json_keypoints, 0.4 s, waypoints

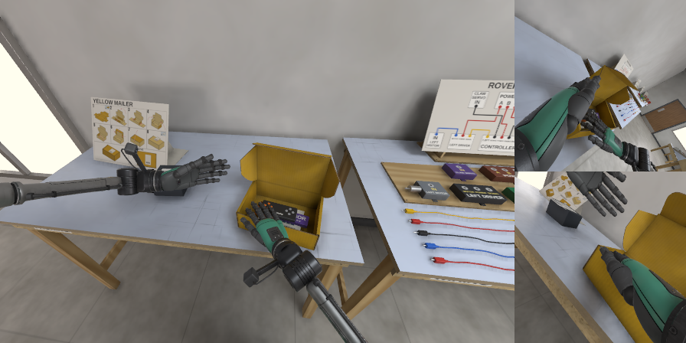R 443 60 803, 31 28 -91, 82 41 40, 26, tips 56 104 74, 28 137 104, 4 153 102, -17 144 98, -40 123 85. L 480 194 986, -34 -94 -7, -93 33 12, 30, tips 55 -104 75, 27 -145 95, 5 -153 102, -17 -145 97, -40 -123 85. Base. Head 8 35. Camera 127 12 1344, 76 11 -64, 14 -99 -1
{"right": {"points": [405.9, 26.8, 912.5, 424.3, 50.8, 794.1, 461.9, 69.7, 812.7], "thumb": [55.8, 104.0, 74.0], "index": [28.0, 136.7, 103.6], "middle": [4.5, 153.3, 102.1], "ring": [-17.4, 144.3, 97.7], "little": [-39.9, 123.3, 84.7]}, "left": {"points": [521.4, 306.2, 994.9, 456.5, 202.3, 989.1, 503.6, 185.5, 983.1], "thumb": [55.2, -103.7, 74.6], "index": [26.6, -145.2, 95.1], "middle": [4.7, -152.8, 101.8], "ring": [-17.5, -144.6, 97.5], "little": [-39.6, -122.8, 84.9]}, "base": [0.0, 0.0, 0.000], "head": [0.141, 0.612]}

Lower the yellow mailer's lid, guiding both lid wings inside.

{"right": {"points": [399.2, 29.0, 933.1, 416.2, 52.1, 814.0, 456.0, 72.3, 833.6], "index": [27.0, 142.6, 97.7], "middle": [4.4, 152.4, 102.7], "ring": [-17.5, 144.3, 97.8], "little": [-39.8, 122.9, 85.2]}, "left": {"points": [520.7, 306.3, 995.0, 455.7, 202.5, 989.2, 503.0, 185.5, 983.1], "thumb": [55.3, -103.3, 75.0], "index": [26.5, -145.4, 95.2], "middle": [4.7, -152.9, 101.8], "ring": [-17.7, -144.8, 97.7], "little": [-39.6, -122.6, 85.6]}, "base": [-0.1, 0.0, 0.000]}
